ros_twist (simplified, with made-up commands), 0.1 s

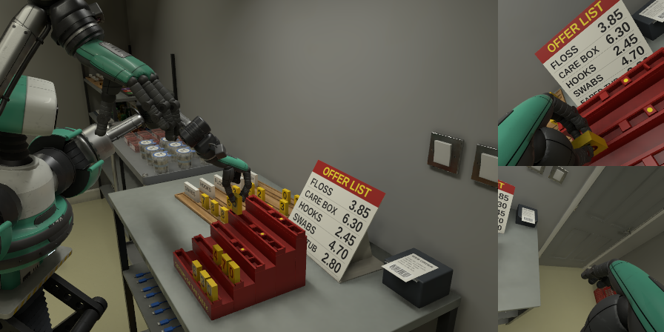R 455 -236 499, 0 0 -100, 100 0 0, 96, tips 15 -12 123, 21 106 124, 4 106 125, -13 107 122, -28 104 102. L 542 187 200, 0 1 -100, -80 -60 0, 9, tips 15 -35 124, 24 -59 125, 6 -59 125, -10 -42 56, -22 -42 51. Base. Camera 698 -833 660, -11 93 -34, 99 11 -1

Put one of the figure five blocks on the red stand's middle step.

right_twist: {linear: {x: 0.000, y: 0.000, z: 0.000}, angular: {x: 0.00, y: 0.00, z: 0.00}}
right_gripper: {position: 0.096}
right_thumb: {thumb_x: 0.000, thumb_y: 0.000, thumb_z: 0.000}
right_index: {index_x: 0.000, index_y: 0.000, index_z: 0.000}
right_middle: {middle_x: 0.000, middle_y: 0.000, middle_z: 0.000}
right_ring: {ring_x: 0.000, ring_y: 0.000, ring_z: 0.000}
right_little: {little_x: 0.000, little_y: 0.000, little_z: 0.000}
left_twist: {linear: {x: 0.087, y: -0.209, z: -0.036}, angular: {x: 0.04, y: 0.05, z: -0.07}}
left_gripper: {position: 0.000}
left_thumb: {thumb_x: 0.000, thumb_y: 0.000, thumb_z: 0.000}
left_index: {index_x: 0.000, index_y: 0.000, index_z: 0.000}
left_middle: {middle_x: 0.000, middle_y: 0.000, middle_z: 0.000}
left_ring: {ring_x: 0.000, ring_y: 0.000, ring_z: 0.000}
left_little: {little_x: 0.000, little_y: 0.000, little_z: 0.000}
cmd_vel: {linear: {x: 0.000, y: 0.000}, angular: {z: 0.00}}
